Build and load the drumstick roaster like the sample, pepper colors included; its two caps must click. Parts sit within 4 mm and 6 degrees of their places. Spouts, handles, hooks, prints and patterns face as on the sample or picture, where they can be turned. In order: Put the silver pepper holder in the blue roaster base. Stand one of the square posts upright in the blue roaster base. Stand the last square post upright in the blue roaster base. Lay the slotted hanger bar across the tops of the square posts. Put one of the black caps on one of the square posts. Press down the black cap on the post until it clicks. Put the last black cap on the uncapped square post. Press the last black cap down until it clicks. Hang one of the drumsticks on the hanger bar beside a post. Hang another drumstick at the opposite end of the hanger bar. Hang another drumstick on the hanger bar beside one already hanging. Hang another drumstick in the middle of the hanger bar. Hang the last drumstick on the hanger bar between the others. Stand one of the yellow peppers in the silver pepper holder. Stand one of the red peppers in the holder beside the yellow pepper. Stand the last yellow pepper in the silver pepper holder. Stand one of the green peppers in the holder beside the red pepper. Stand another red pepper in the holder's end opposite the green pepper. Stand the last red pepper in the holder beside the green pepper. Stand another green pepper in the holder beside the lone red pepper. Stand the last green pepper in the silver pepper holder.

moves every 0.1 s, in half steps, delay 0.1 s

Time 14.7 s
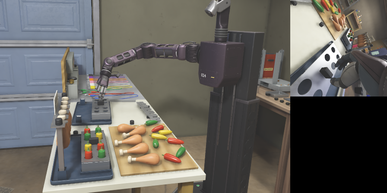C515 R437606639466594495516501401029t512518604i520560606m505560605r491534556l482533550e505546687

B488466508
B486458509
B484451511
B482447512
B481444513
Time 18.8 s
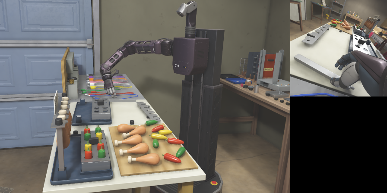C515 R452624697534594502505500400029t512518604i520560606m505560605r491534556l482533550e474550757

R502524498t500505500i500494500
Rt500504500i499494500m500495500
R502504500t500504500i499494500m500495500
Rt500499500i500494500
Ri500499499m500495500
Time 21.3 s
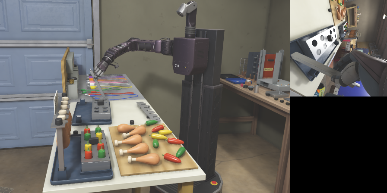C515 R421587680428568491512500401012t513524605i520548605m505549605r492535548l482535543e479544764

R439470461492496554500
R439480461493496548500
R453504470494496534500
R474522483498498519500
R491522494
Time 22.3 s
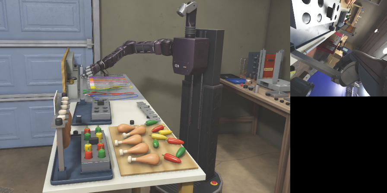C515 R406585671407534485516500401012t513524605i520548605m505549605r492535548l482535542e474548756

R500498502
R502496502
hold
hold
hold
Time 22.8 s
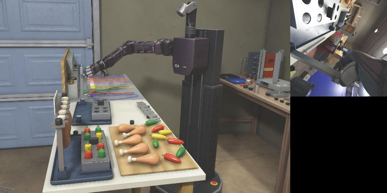C515 R406585671407534485516500401012t513524605i520548605m505549605r492535548l482535542e474548756

R502502500497500496500
R502504502497500494500
R502508502
R502510500
R504516499i497489496r500501499e497500496
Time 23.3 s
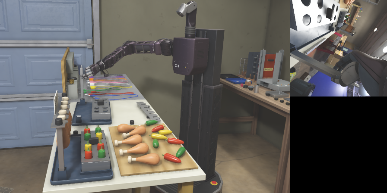C515 R406587672408536485516498401012t513524605i520548605m505549605r492535548l482535542e474549756

R504516499
R502510500
hold
hold
hold
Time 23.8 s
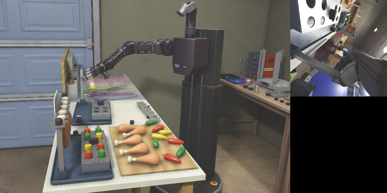C515 R406589672408536485516498401012t513524605i519548606m505549605r492536547l482535542e473549756

R504508497
R504520497
R504530499
R502530500
R502524500
R502516498t502514496i499491497m500495498
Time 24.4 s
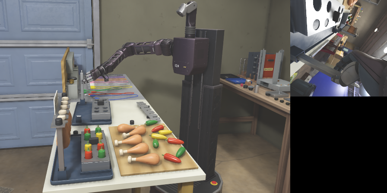C515 R406595672408536485516498401012t512524605i519548606m505549605r492536547l482535542e473552754

R504508499t500505499i500497499m500498499
R506502499t500499500i500501500m500501500
Rt500497500i499503500m500503500
R508500500t500495500i500505500m500505500
R521498502t500492499i500512499m500511499r500499504l500499503
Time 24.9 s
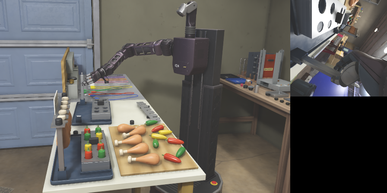C515 R407597672408536485516498401017t512521605i519551606m506551605r492536547l482535542e473553754

R536498505t500496500i501510500m500509500r500499503
R546498507t501500500i501506500r500498506l501498505
R546498507t500502500m500501500r500500503l500499502
R533498504r500500503
Rt500501500r500500502l500500501
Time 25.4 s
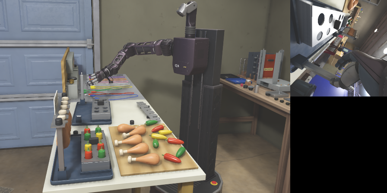C515 R416597673408536485516498401030t512518604i520560606m506560605r492535553l482533547e476552759

hold
hold
Rr500500501l501500501
Rl500500501
Rl500500501 B502502502
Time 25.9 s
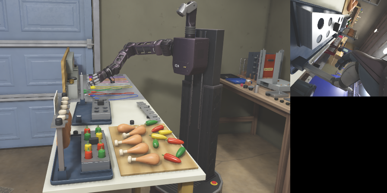C515 R416597673408536485516498401029t512518605i520560606m506560605r492534554l482533548e476551759

Rr500499501l500500502 B509508512
B521518527
B532529542
B539536552
B541539556
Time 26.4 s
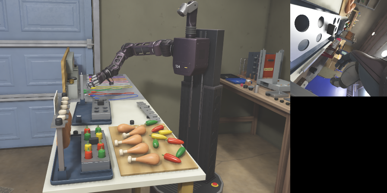C515 R418597646410536476525498403029t512518605i520560606m506560605r492533556l482533550e468552730

B540538555
B535533548
B526524535
B515513519
hold
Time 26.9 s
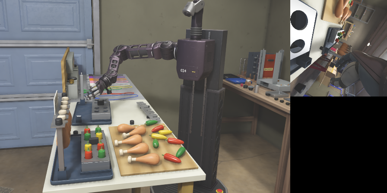C515 R428597594415536462541499409029t512518605i520560606m506560605r492533556l482533550e464551692

hold
hold
hold
hold
hold
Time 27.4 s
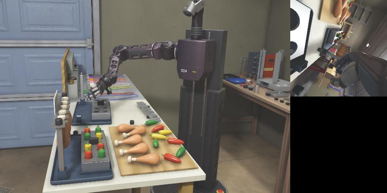C515 R428597594415536461541498409029t512518605i520560606m506560605r492533556l482533550e464552692

hold
hold
R490504512502504498500
R476508523503512493500
R464510534505526485500
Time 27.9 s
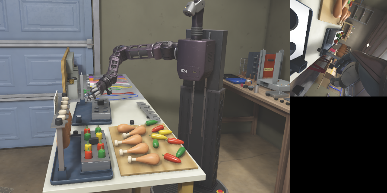C515 R427597595415537463539498408029t512518605i520560606m506560605r492533556l482533550e464551693

R460510534507540474500
R462512534508546468500
R463512532508548466500
R465510531504550467500
R465510529502550467500
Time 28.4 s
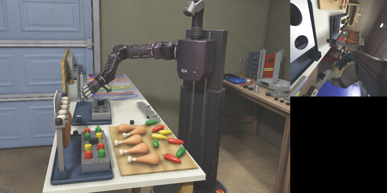C515 R417601605419558495505498400029t512518605i520560606m506560605r492533556l482533550e463550691

R465510529498550468500
R463510532495550466500
R463510532491548467500
R461510532488548470500
R462510534486550470500
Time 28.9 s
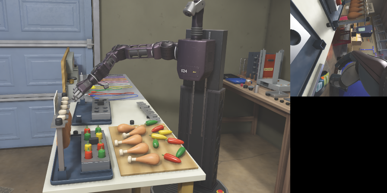C515 R407605615446581523459499409029t512518605i520560606m506560605r492533556l482533550e462550686

R462510534484550471500
R462510536480548473500
R462510536479548476500
R462512536477548478500
R462512536476548480500
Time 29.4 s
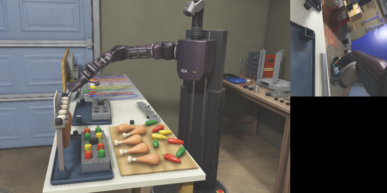C515 R399608623475593526428499431029t512518605i520560606m506560605r492533556l482533550e461551684

R463512538474548481500e496498489
R463514540472550483500
R463520540471550487500
R465528539471546489500
R473536530478534492500
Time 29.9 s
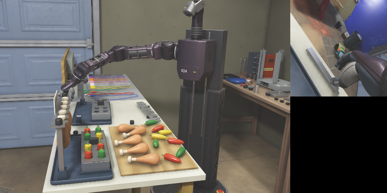C515 R390613632497600508406500467029t512518605i520560606m506560605r492533556l482533550e461552682

R483538520487520496500
R494526509
R500508502498504500500
hold
R504498499
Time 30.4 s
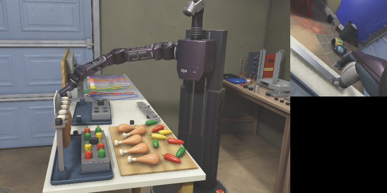C515 R387619635501600499402500480029t512518605i520560606m506560605r492533556l482533550e461554680

hold
R502506502502498502500
R502518502
R502532502
R502542502
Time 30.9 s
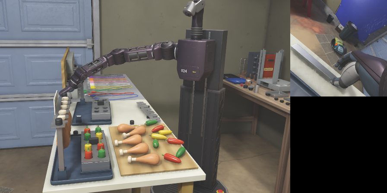C515 R387623635500600500402500479029t512518605i520560606m506560605r492533556l482533550e461556679

R502540500t500505500i500494500m500495500
R502530500
R502516500t500505500i500494500
Rt500505500i500493500m500495500
Rt500504500i500494500m500495500
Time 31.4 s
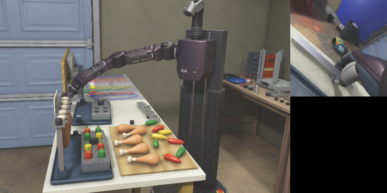C515 R387629635500600500402500479018t513524605i520553606m506555605r492533556l482533550e461559676

R502498502t500502500i500493499m500495500
Rt500499500i500498499m500495500
Rt500506498i499496498m500499499
Rt501514496i499494498m499497498r500500498l500500498
Rt502521493i498491497m499495497l501500498
R504488499i498490497m499493497r500500497
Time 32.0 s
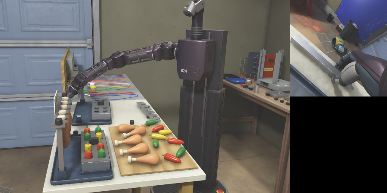C515 R387630636500600500402500479013t512526604i520550606m505551605r492533554l482533549e461559676

R504468499l501500498
R507444493507494503500i498489496r500500498
R513424483517484505500r500500498l500500498
R519418474526474509500r500500498l500500498
R524428469533466512500
